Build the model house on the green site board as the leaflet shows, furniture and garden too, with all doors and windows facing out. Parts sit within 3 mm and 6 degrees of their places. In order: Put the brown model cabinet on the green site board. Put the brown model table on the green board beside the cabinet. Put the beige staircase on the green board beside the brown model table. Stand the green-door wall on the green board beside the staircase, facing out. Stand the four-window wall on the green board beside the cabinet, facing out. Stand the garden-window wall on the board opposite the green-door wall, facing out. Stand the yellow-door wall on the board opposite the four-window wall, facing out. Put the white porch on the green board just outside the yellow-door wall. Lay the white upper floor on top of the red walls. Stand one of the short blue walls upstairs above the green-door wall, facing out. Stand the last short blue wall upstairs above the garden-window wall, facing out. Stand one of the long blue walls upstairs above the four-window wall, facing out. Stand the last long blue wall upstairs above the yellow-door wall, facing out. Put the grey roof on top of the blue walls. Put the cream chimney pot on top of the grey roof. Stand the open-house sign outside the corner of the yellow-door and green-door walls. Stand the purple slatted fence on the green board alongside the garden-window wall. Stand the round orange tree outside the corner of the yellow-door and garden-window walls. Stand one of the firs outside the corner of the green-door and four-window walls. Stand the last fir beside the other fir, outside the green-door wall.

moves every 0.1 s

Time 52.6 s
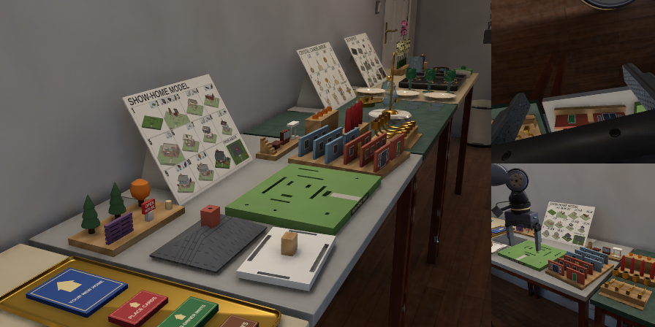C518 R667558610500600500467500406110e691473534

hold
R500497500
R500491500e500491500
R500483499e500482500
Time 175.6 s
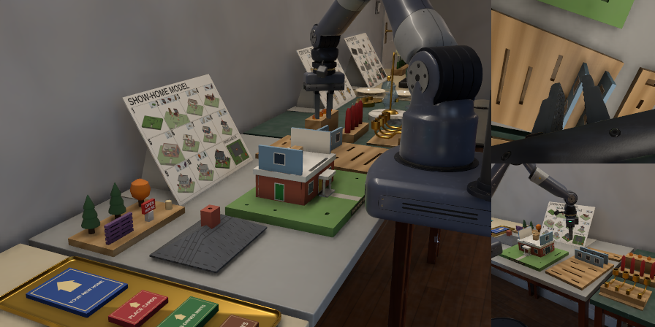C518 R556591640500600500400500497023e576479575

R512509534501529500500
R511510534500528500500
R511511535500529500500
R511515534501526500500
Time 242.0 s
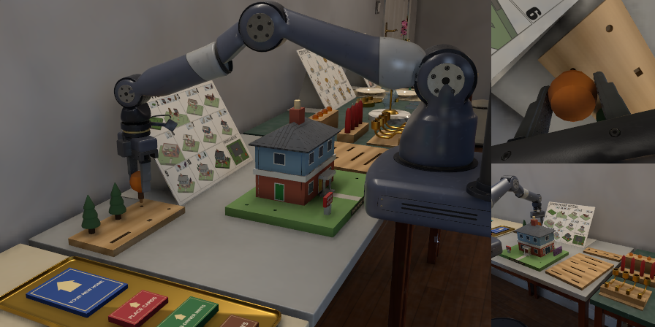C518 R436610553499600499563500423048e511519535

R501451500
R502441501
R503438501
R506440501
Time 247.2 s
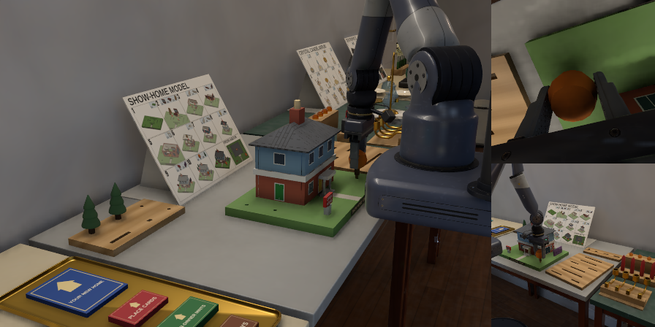C518 R574614595499600500452499412048e580474572

R500505500
R500505500
R500505500
hold
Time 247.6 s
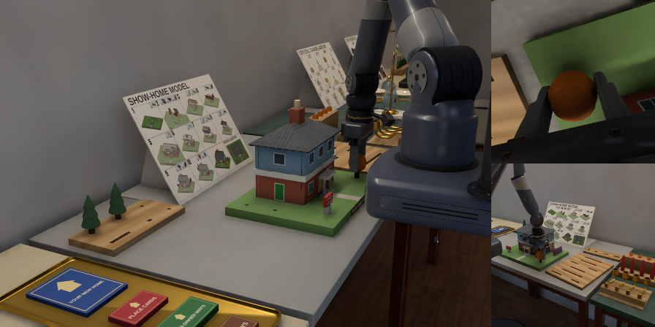C518 R574616595499600500452500412048e580476574

hold
R500500499501500500514
R500500499501500500513
hold
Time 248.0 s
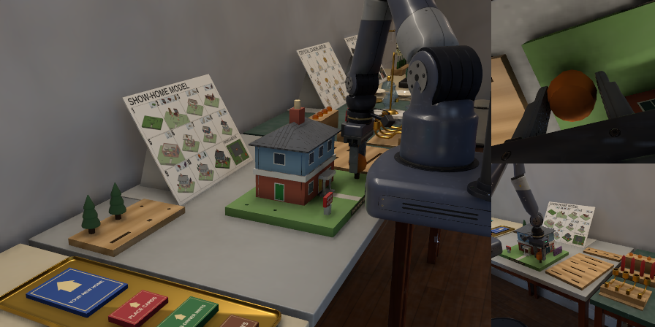C518 R573616595499600501452500412056e580476574

hold
R500498500
R501492500
R501482500
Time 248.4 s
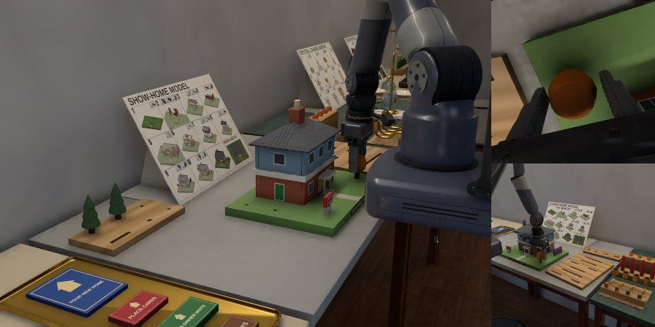C518 R574615595499600501452500412061e580475573

R501466499
R500451500
R500444499
R499442496
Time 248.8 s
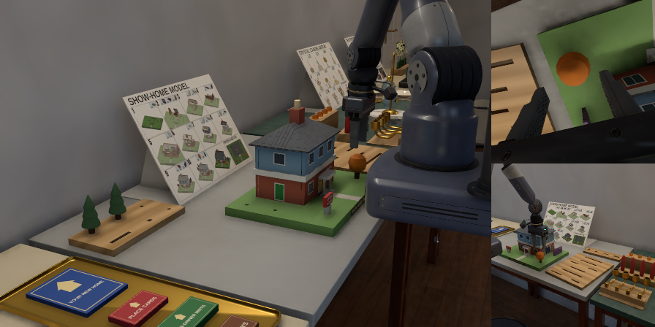C518 R574599595499600501452501412061e585463556

R494450484
R487460470499500501503
R481474457500500501500
R477486449500500502496
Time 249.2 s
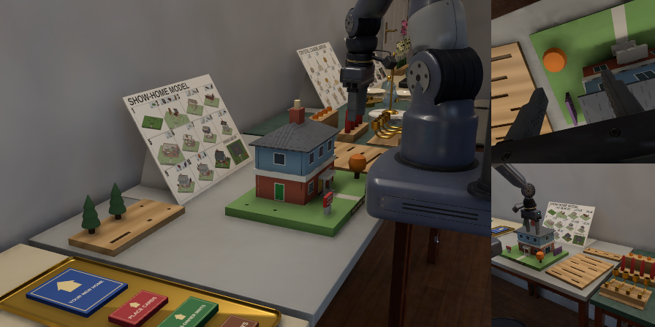C518 R568578583498600501452500412064e589454534

R473494444501500502500
R470499445501500503494
R464501450500500503500
R458501456500500504500
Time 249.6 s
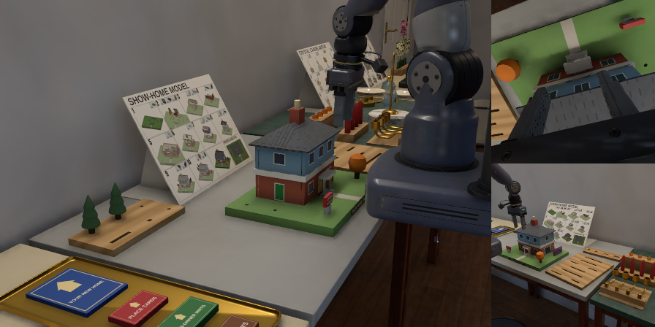C518 R557576563495600503452501412058e591451520

R452501462501499504500
R448502466501499504497
R445502470500500504507
R442501473500500504500
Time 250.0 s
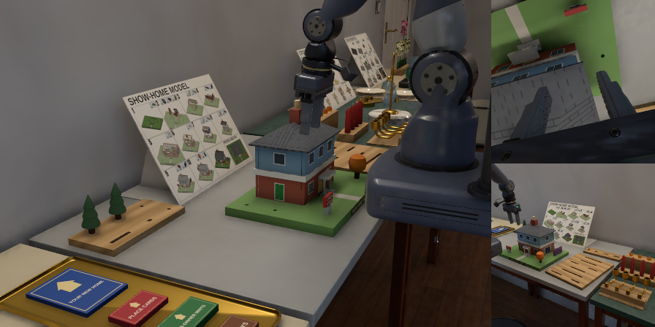C518 R532577546490599506452501412055e584452519

R441501476500500504500
R440502478501500504500
R439502480501500504500
R439502481501500504500
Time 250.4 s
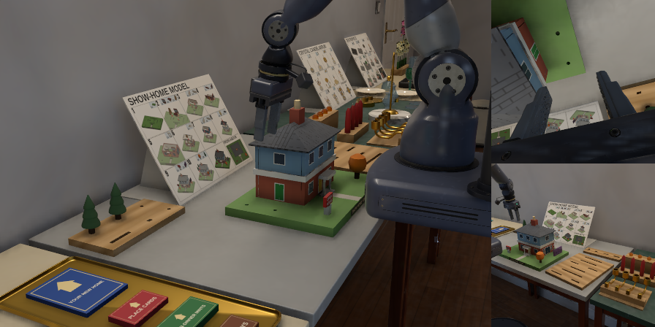C518 R507577536486599508452501412055e569456520

R439502483501500504500
R438502484501499504500
R439502486501499504500
R438501486501500504500
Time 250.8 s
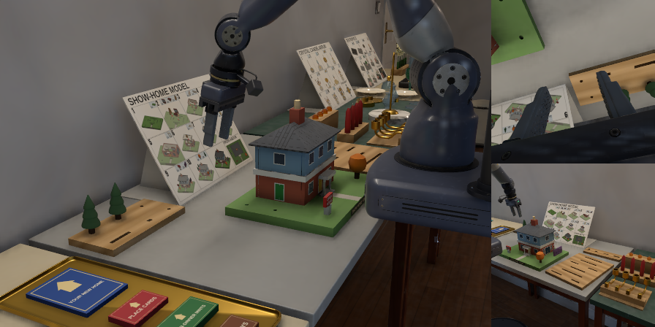C518 R480578530481598510453500412055e552463518

R439501487501500504500
R439501487501500503500
R438502486501500503500
R440502487501500504500
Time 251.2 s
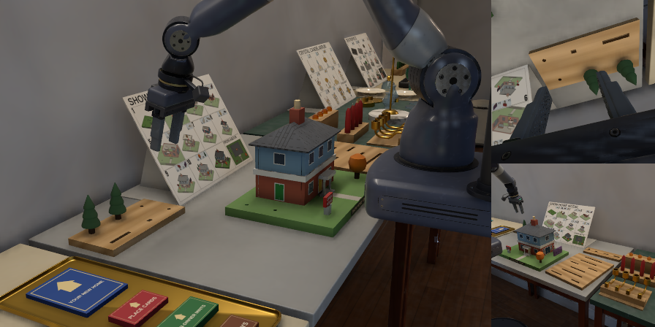C518 R453578524478597512453500412055e536474515

R439502487502500504500
R440504487502500504500
R443512487
R448522489500499502500
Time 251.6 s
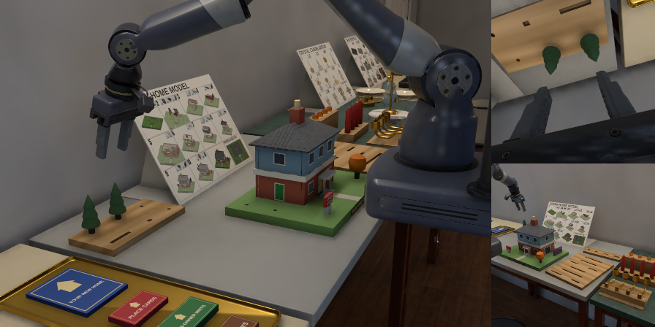C518 R427581518474595514452500412055e520493512

R462533493500499502500
R478540496
R491534498
R498523499
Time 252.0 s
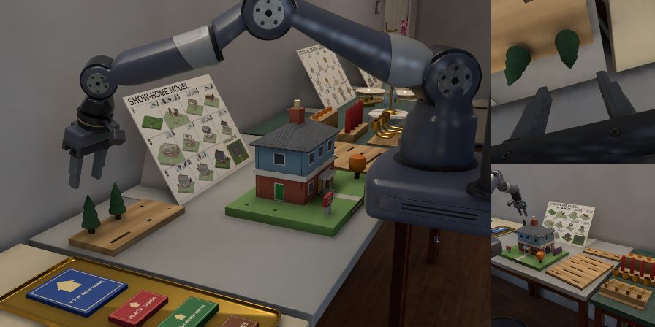C518 R415594516473595514453500412055e511512510

R501510500
R501503501
hold
hold
